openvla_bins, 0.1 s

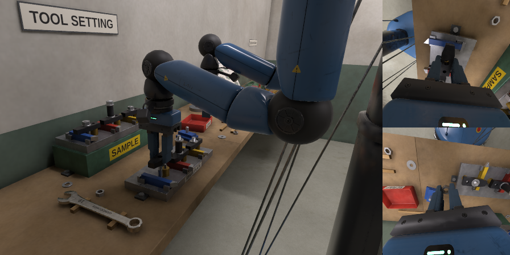R 54 -51 880, -3 94 33, -17 32 -93, 18. L -79 72 646, -2 94 33, -89 -17 41, 27. Base. Camera 375, 3 -94 -33

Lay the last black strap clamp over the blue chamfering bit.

128 128 128 128 128 128 28 127 130 129 128 128 128 50 128 128 128
